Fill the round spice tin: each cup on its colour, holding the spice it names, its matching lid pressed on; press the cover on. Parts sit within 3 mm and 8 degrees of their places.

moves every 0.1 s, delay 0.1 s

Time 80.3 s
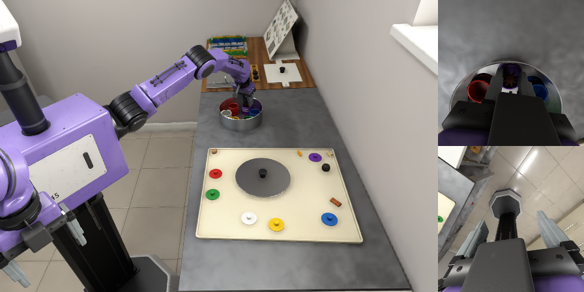C539 R418622322500600500432500426094e336577305 L524700568518596524580500440030e478607491

hold
L500500501500500500510
L500500501500500500509
hold
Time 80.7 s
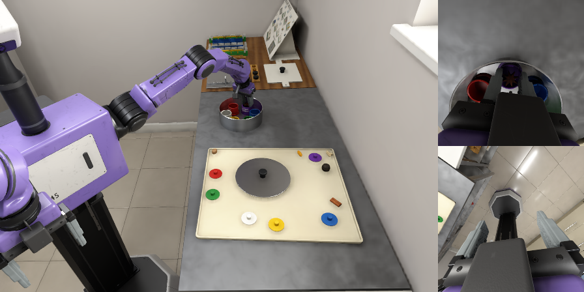C539 R418622322500600500432500426094e336577305 L524700568518595524580500440040e478607491

hold
L499497499
L499482499
L502467497
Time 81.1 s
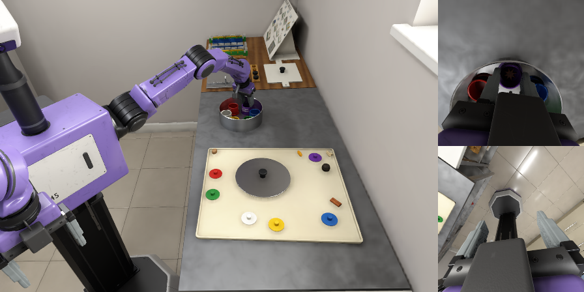C539 R418622322500600500432500426094e336577305 L524699568518596524580500440039e478607491

L511462484501504500500
L520470468502508499500
L529483453502512498500
L534494446502513498506
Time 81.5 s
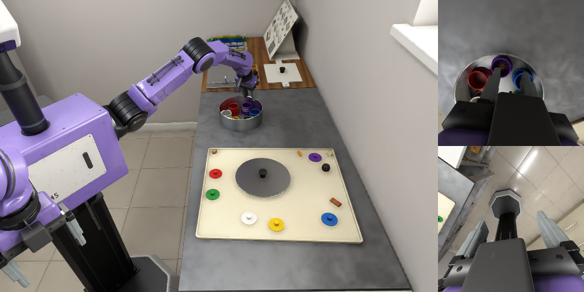C539 R418622322500600500432500426094e336577305 L529687561520595524577500436039e478599486

L536501444502514498500
L537504443502514497500e507490471
L536504443502515497500
L536504443502514497500
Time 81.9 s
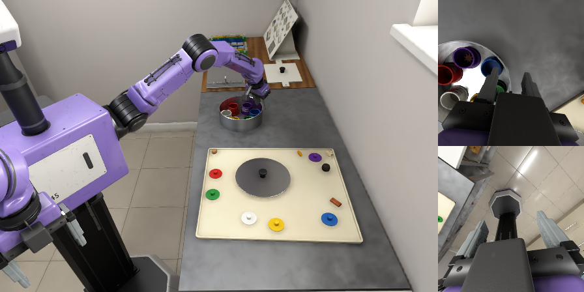C539 R418622322500600500432500426094e336577305 L542688542527593523564500424045e480593475

L536505442502514497500
L536506442502514497500
L536506443502515497500
L537506443502515496500
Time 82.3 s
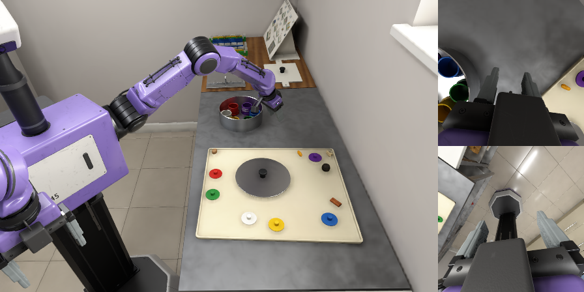C539 R418622322500600500432500426094e336578305 L555689521534592520550500413045e482591466

L536506443501514496500
L536507442501514496500
L536507442501514496500
L536507442501514496500
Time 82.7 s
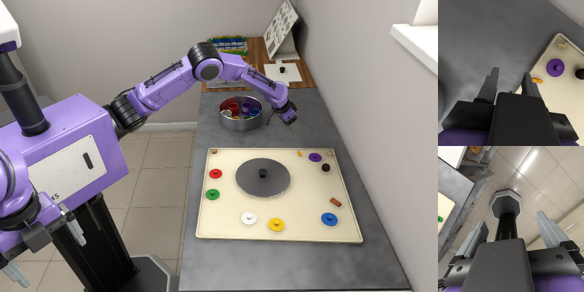C539 R418622322500600500432500426094e336578305 L568692501541590515534500406045e485593460

L536507443500514496500
L536507443500514496500
L536507442500515496500
L535507443500514495500e510523482
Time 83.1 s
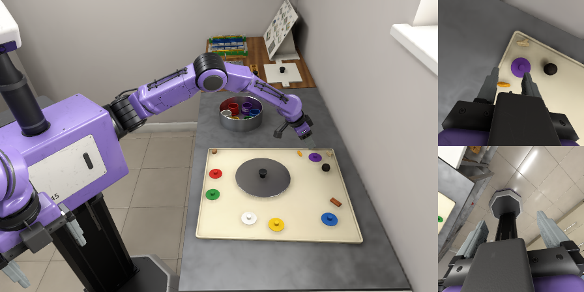C539 R418622322500600500432500426094e336578305 L581695480547588509517500402045e488598454

L531506449500513496500
L525505458500510496500
L518503470500507498500
L511502482500505498500
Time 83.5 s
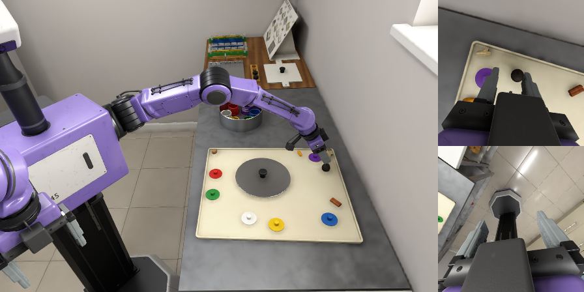C539 R418622322500600500432500426094e336577305 L591697463552585502503500400045e492607448

L506500491
hold
hold
hold
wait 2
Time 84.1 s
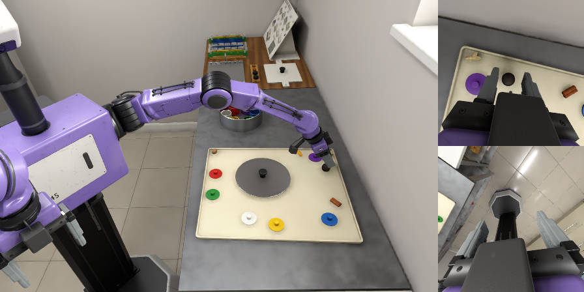C539 R418622322500600500432500426094e336577305 L594697459553585500499500400045e492609446

hold
L500500501
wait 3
L500510500
L500520500
L500524500
L500519500
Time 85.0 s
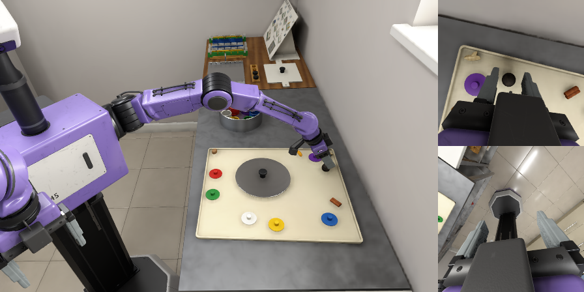C539 R418622322500600500432500426094e336577305 L594700459553585500499500400045e493612447

L500511500
L499505500500500500460
L499502500500500500460
L500501500500500500460
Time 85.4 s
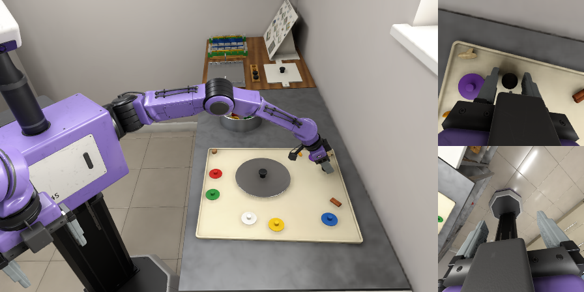C539 R418622322500600500432500426094e336577305 L594706460553585500499500400043e494616447

L500501500500500500490
L500501500500500500490
L500501500500500500490
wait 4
L500486500
L499469501
